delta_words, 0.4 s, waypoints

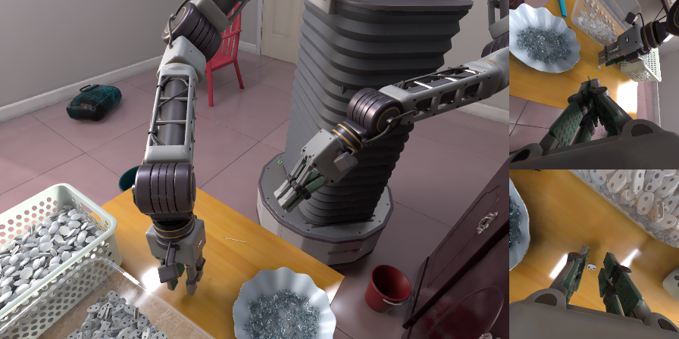R -121 520 275, -1 100 -6, -97 1 25, 28. L 76 405 384, -67 67 -33, -71 -70 0, 1. Camera 1119, 2 65 76, 100 -3 0

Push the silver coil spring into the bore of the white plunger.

R left 2 down 32 near 1 cw 1 L right 0 tipaway 0 close 1
